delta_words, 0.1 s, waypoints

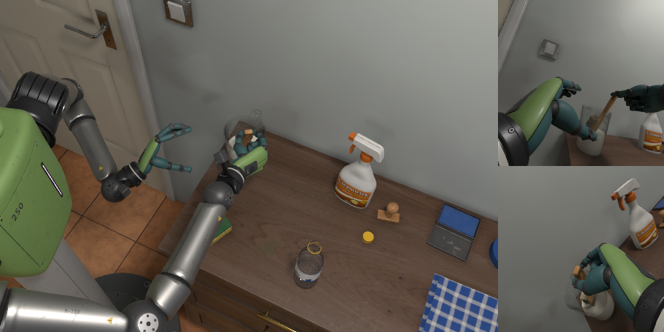R 6 1014 762, -17 24 95, 98 -2 18, 10, tips 16 30 125, 15 65 125, 7 45 63, -10 43 56, -22 42 51. L -161 1072 753, 97 16 16, 0 70 -71, 95, tips 15 9 124, 21 -102 126, 4 -102 125, -13 -102 122, -28 -101 104. Camera 2049, 1 84 55, 100 -1 0

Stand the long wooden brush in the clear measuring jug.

R up 1 away 1 tipaway 0 open 2t500499500i500501500m500500500r500500500l501499501 L right 0 tipaway 0 close 1t500500500i500500500m500500500r500500499l500500500
